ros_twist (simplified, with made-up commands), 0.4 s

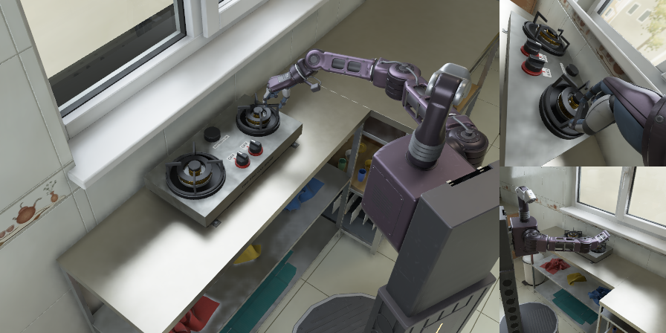R 630 32 128, 7 19 -98, 33 92 20, 22, tips 13 15 104, 13 62 105, 6 38 53, -9 36 47, -18 35 43. Base. Camera -467 675 1232, 60 -31 -74, -45 -89 0

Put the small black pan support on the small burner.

twist: {linear: {x: 0.000, y: 0.002, z: -0.008}, angular: {x: -0.01, y: 0.00, z: 0.00}}
gripper: {position: 0.007}
thumb: {thumb_x: -0.002, thumb_y: -0.022, thumb_z: 0.012}
index: {index_x: -0.005, index_y: 0.020, index_z: 0.013}
middle: {middle_x: 0.000, middle_y: 0.000, middle_z: 0.000}
ring: {ring_x: 0.000, ring_y: 0.000, ring_z: 0.000}
little: {little_x: 0.000, little_y: 0.000, little_z: 0.000}
cmd_vel: {linear: {x: 0.000, y: 0.000}, angular: {z: 0.000}}
